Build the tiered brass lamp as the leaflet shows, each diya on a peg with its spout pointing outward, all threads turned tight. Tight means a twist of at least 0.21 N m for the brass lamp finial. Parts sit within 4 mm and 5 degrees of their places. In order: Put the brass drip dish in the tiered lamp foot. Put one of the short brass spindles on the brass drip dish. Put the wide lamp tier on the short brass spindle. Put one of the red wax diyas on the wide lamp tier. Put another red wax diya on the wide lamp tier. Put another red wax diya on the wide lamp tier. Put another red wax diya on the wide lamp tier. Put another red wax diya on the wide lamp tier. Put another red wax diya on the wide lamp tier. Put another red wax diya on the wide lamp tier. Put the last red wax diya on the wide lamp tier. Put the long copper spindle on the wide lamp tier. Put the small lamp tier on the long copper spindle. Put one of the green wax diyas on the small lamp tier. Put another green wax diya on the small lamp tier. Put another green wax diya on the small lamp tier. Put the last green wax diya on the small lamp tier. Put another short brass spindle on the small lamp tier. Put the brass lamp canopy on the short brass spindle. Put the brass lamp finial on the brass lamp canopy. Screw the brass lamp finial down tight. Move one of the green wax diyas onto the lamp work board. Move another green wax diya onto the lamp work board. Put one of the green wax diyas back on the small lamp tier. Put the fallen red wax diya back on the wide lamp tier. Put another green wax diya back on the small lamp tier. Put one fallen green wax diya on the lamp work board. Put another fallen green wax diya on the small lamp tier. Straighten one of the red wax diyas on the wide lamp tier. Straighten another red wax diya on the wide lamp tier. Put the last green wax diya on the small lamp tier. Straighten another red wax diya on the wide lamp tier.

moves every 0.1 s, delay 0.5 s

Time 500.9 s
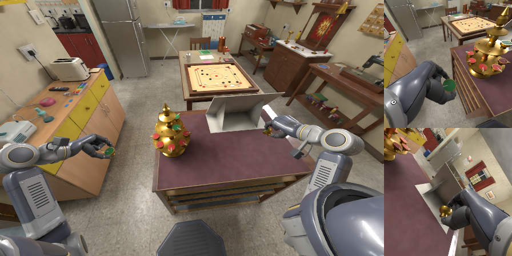C548 R589611344504591542449466579011t515529625i515566625m507545563r490543556l478541551e585626252 L413616322550587507513500401021t515478624i515429626m506455562r490457556l478458551e412626241 E492548

L511496516500506500500
L517494527500510500500
L521492534500513500500
L525491538500515500500
L526490540501515500500
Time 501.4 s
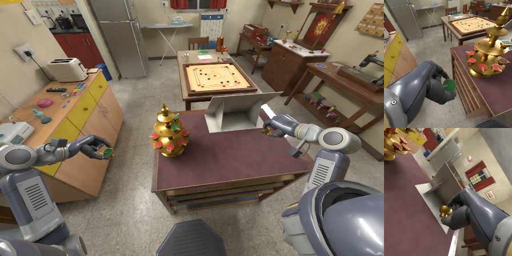C548 R588611345504591542449466579011t515529625i515566625m507545563r490543556l478541551e585626253 L412616321550586507513500401021t515479624i515429626m506455562r490457556l478458551e412626241 E492548

L527490541501516500500
L527490541501516500500
L527491541501515500500
L527491541501515500500
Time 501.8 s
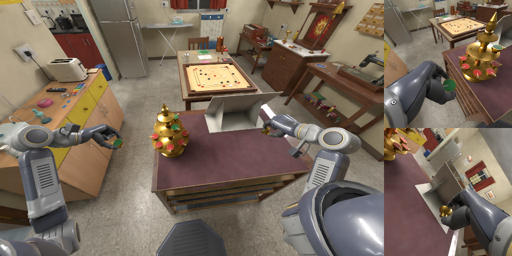C548 R588611345504591542449466579011t515529625i515566625m507545563r490543556l478541551e585626253 L422613336550586496493500400021t515478624i515429626m506455562r490457556l478458551e404618253 E492548

L527490541501516500500t500487497
L527490540501515500500
L529493532501513500500
L531497522501511500500
